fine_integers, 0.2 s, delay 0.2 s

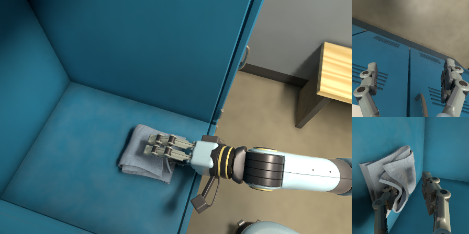R 558 -322 1058, 87 -31 -38, 36 -12 93, 44. L 501 241 879, 0 0 -100, 0 100 0, 104. Camera 540 -108 1636, -5 -46 -89, -100 4 3
55761,-32202,105837,16647,11831,7857,4375,50075,24090,87894,0,-31410,-10,10399

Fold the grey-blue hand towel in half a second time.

55984,-30731,105836,16642,11830,7851,4375,50078,24117,87885,0,-31413,-2,10400
